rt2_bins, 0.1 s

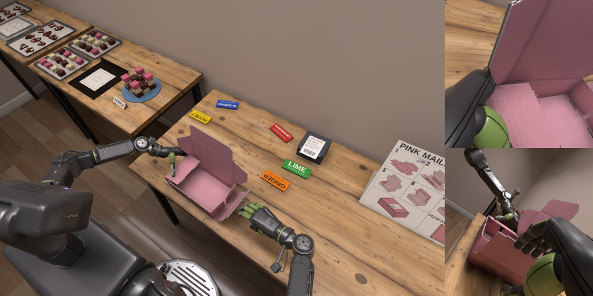R 404 -219 922, 8 64 -76, 11 76 65, 55, tips 15 12 124, 21 81 125, 4 82 125, -13 82 121, -28 85 109. L 496 144 872, -25 -83 -50, -97 21 12, 96, tips 15 27 114, 21 -120 115, 4 -120 117, -13 -121 113, -29 -117 92. Base. Camera 97 -395 1842, 47 38 -80, 55 -83 -8

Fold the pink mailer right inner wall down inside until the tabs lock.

0 127 132 119 130 127 129 109 128 128 128 128 128 128 128 128 128 128 128 128 128 128 128 128 128 128 128 128 128 0 128 128 128 128 128 128 128 128 128 128 128 128 128 128 128 128 128 128
